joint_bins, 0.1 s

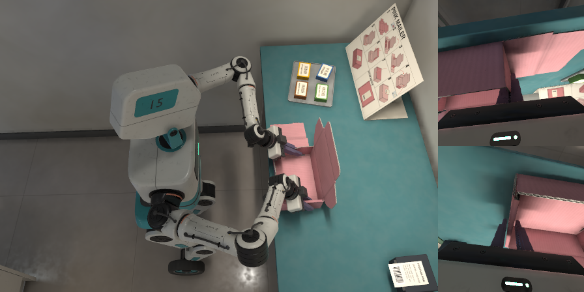R joints 114 27 -126 107 69 -55 88, 555 -123 912, 52 0 -86, -2 100 -1, 23. L joints 76 34 -93 119 28 -85 89, 540 109 905, 73 2 -68, -2 100 1, 2. Torso joints 345. Base. Camera 275 -613 2329, -4 47 -88, 100 -2 -5

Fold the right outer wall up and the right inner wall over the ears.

119 131 129 138 89 115 151 46 128 128 128 128 128 128 128 0 128 128 128 128
